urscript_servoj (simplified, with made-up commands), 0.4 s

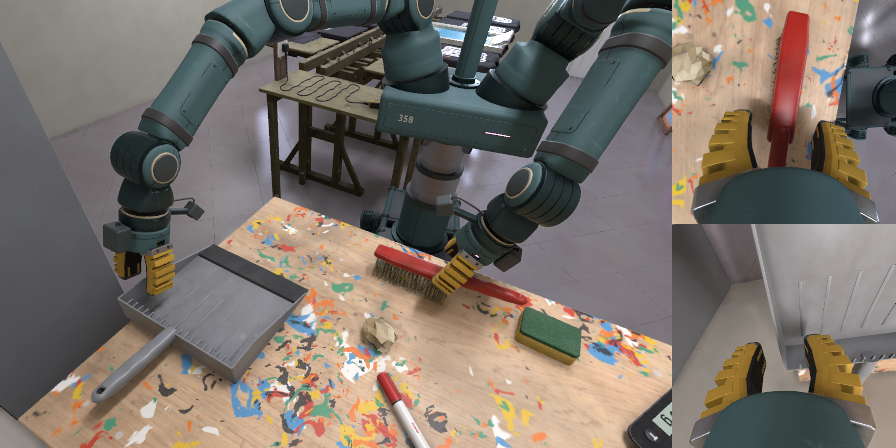R joints 28 72 4 45 -26 37 -1, 729 -463 863, 33 -8 -94, 22 97 0, 44. L joints -9 62 -6 92 14 32 73, 565 14 885, -8 -37 -92, -98 21 0, 61. Torso joints 190. Camera 1030 -90 1323, -75 -16 -64, -26 96 7
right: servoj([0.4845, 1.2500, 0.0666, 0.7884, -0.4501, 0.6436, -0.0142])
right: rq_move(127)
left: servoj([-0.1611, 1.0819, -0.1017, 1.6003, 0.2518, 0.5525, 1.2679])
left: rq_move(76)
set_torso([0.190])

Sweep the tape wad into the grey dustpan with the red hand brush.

right: servoj([0.4915, 1.3401, 0.0796, 0.6565, -0.4423, 0.6772, -0.0459])
right: rq_move(130)
left: servoj([-0.1576, 1.1305, -0.0952, 1.5808, 0.2586, 0.5205, 1.2623])
left: rq_move(80)
